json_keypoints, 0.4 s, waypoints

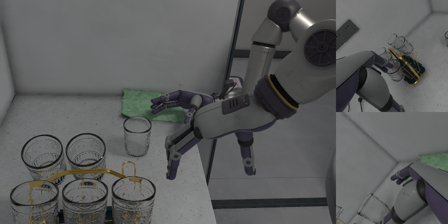R 608 -188 76, 49 87 -8, 87 -49 1, 106, tips 16 -12 136, 28 115 137, 5 116 138, -18 116 134. L 479 247 291, 0 0 -100, -100 -10 0, 106, tips 17 12 136, 28 -115 137, 6 -116 138, -18 -116 134. Camera 502 687 687, 11 -81 -57, -98 -18 7
{"right": {"points": [549.5, -292.1, 86.0, 553.8, -157.1, 75.7, 663.1, -219.0, 76.8], "thumb": [16.5, -12.2, 135.7], "index": [28.4, 114.8, 137.3], "middle": [5.5, 115.8, 137.8], "ring": [-17.6, 115.8, 133.9]}, "left": {"points": [479.5, 246.5, 410.5, 417.0, 240.6, 290.5, 542.0, 252.6, 290.5], "thumb": [16.5, 12.1, 135.8], "index": [28.4, -114.9, 137.3], "middle": [5.5, -115.6, 137.8], "ring": [-17.6, -116.0, 133.8]}}

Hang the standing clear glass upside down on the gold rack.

{"right": {"points": [622.2, -176.5, 63.3, 626.8, -41.5, 52.9, 736.0, -103.6, 54.1], "thumb": [16.4, -12.1, 135.7], "index": [28.4, 114.7, 137.3]}, "left": {"points": [479.5, 246.7, 410.4, 417.0, 240.7, 290.4, 542.0, 252.6, 290.4]}}
